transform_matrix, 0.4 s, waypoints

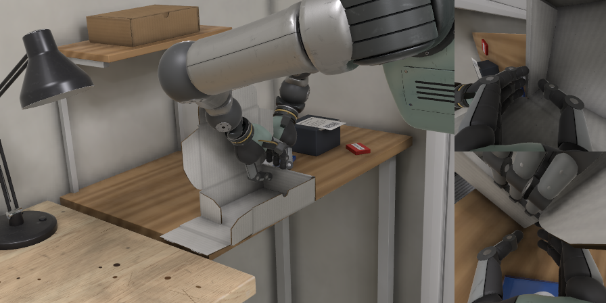R 636 -207 30, -9 70 -71, 72 54 43, 24, tips 0 -21 145, 23 16 146, 0 20 147, -23 20 147. L 584 -172 66, 2 -69 -73, 6 73 -68, 20, tips 0 22 145, 23 -11 145, 0 -15 146, -23 -19 146. Base. Camera -353 1012 616, 64 -70 -32, -75 -66 -6
right matrix: -0.684 0.723 -0.092 0.636 0.473 0.536 0.699 -0.207 0.555 0.435 -0.709 0.030; gripper: 0.024; thumb: 0.000 -0.021 0.145; index: 0.023 0.016 0.146; middle: 0.000 0.020 0.147; ring: -0.023 0.020 0.147
left matrix: -0.998 0.065 0.022 0.584 0.032 0.726 -0.687 -0.172 -0.061 -0.685 -0.726 0.066; gripper: 0.020; thumb: 0.000 0.022 0.145; index: 0.023 -0.011 0.145; middle: 0.000 -0.015 0.146; ring: -0.023 -0.019 0.146
base: 0.000 0.000 0.000

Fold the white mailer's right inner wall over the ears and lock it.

right matrix: -0.759 0.645 -0.092 0.631 0.456 0.626 0.632 -0.262 0.465 0.438 -0.769 0.034; gripper: 0.030; thumb: 0.000 -0.024 0.145; index: 0.023 0.023 0.147; middle: 0.000 0.023 0.147; ring: -0.023 0.023 0.147
left matrix: -0.974 -0.147 0.170 0.563 -0.221 0.757 -0.615 -0.118 -0.038 -0.637 -0.770 0.101; gripper: 0.040; thumb: 0.000 0.029 0.145; index: 0.023 -0.022 0.146; middle: 0.000 -0.028 0.146; ring: -0.023 -0.028 0.146
